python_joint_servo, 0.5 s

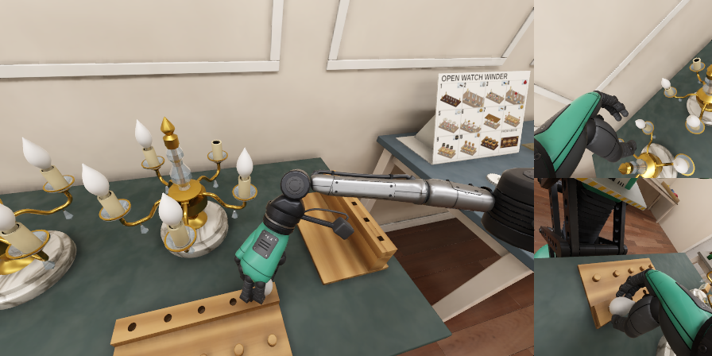R joints 81 52 -89 116 110 -70 -74, 335 -80 72, 1 0 -100, -64 77 -1, 28, tips 15 25 124, 24 67 126, 7 68 125, -10 40 63, -21 39 56. L joints 123 61 -74 86 90 -92 14, 536 326 462, 0 0 -100, -98 20 0, 43, tips 15 -18 124, 24 -76 125, 6 -76 125, -10 -40 66, -21 -39 59. Torso joints 219. Base. Head -14 32. Camera 155 -22 518, 73 -21 -65, -24 -97 4
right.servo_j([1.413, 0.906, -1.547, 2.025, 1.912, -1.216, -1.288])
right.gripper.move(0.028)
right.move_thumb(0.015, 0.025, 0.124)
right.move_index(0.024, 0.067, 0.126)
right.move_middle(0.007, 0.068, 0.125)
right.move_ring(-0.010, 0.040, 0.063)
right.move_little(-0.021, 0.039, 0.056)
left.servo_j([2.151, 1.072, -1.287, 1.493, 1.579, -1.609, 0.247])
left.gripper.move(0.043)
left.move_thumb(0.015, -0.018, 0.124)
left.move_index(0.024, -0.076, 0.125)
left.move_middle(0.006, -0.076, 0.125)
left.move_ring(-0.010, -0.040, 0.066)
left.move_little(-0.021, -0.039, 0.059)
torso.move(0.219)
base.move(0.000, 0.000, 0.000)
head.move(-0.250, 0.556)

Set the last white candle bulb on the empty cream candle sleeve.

right.servo_j([1.544, 1.050, -1.406, 2.091, 2.045, -1.286, -1.067])
right.gripper.move(0.014)
right.move_thumb(0.016, 0.036, 0.122)
right.move_index(0.023, 0.060, 0.124)
right.move_middle(0.007, 0.064, 0.124)
right.move_ring(-0.009, 0.041, 0.057)
right.move_little(-0.021, 0.041, 0.052)
left.servo_j([2.150, 1.072, -1.288, 1.495, 1.579, -1.608, 0.247])
left.move_index(0.024, -0.075, 0.125)
left.move_little(-0.022, -0.039, 0.059)
